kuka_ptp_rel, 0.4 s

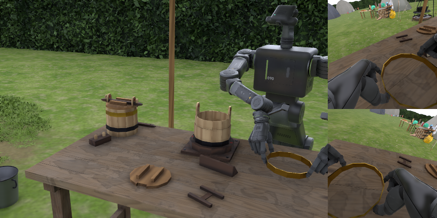R joints 81 -7 -91 51 53 -49 79, 617 176 77, -1 38 -92, 100 -1 -1, 45, tips 12 4 124, 14 86 125, 6 44 73, -10 41 65, -21 39 59. L joints 82 56 -94 68 112 -34 8, 616 337 72, -1 -45 -89, -100 0 1, 36, tips 11 -12 124, 14 -84 126, 6 -44 70, -10 -41 62, -21 -40 56. Torso joints 283. Base. Camera 1756 549 638, -74 -60 -31, -63 78 0

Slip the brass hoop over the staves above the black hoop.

R: PTP_REL {A1 5.89, A2 9.33, A3 0.98, A4 14.78, A5 2.50, A6 -9.22, A7 3.30}
R: GRIP(21.6)
R: SET_thumb({thumb_x -0.6, thumb_y -5.8, thumb_z -0.3})
R: SET_index({index_x -0.6, index_y 5.1, index_z 0.3})
R: SET_middle({middle_x 0.0, middle_y 0.1, middle_z -2.5})
R: SET_ring({ring_x -0.9, ring_y -0.1, ring_z -2.4})
R: SET_little({little_x 0.8, little_y 0.3, little_z -2.4})
L: PTP_REL {A1 7.41, A2 -0.71, A3 -4.01, A4 6.55, A5 -1.47, A6 -1.87, A7 8.61}
L: SET_thumb({thumb_x 0.0, thumb_y 1.3, thumb_z 0.3})
L: SET_middle({middle_x 0.0, middle_y 0.0, middle_z 1.0})
L: SET_ring({ring_x 0.2, ring_y 0.0, ring_z 1.7})
